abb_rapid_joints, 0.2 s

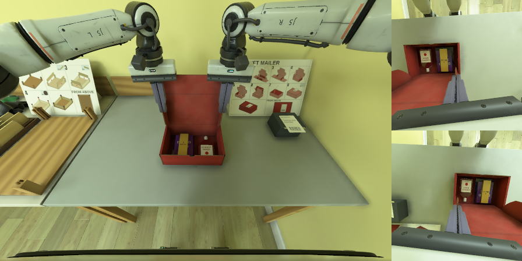R joints 112 17 -111 70 -65 85 54, 543 -101 213, -1 0 -100, 10 99 0, 2. L joints 103 22 -94 72 -79 94 55, 545 124 214, 0 0 -100, -9 100 0, 2. Torso joints 359. Base. Head 0 48. Camera 149 0 526, 67 0 -74, 0 -100 0
T_ROB_R: MoveAbsJ [112.3,16.8,-110.9,70.3,-64.9,85.0,54.3], vmax, fine, tool0;
T_ROB_R: g_MoveTo 2.0;
T_ROB_L: MoveAbsJ [102.6,22.3,-94.0,72.2,-79.0,94.4,55.2], vmax, fine, tool0;
T_ROB_L: g_MoveTo 2.0;
Set_torso [359.2];
Set_base [0.0,0.0,0.0];
Set_head [0.0,48.0];

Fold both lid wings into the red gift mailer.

T_ROB_R: MoveAbsJ [116.7,21.8,-114.0,86.7,-70.6,75.4,65.0], vmax, fine, tool0;
T_ROB_R: g_MoveTo 0.0;
T_ROB_L: MoveAbsJ [103.5,28.8,-95.1,88.7,-84.9,87.8,65.6], vmax, fine, tool0;
T_ROB_L: g_MoveTo 0.0;
Set_base [-0.1,0.0,0.0];
Set_head [-0.1,48.0];
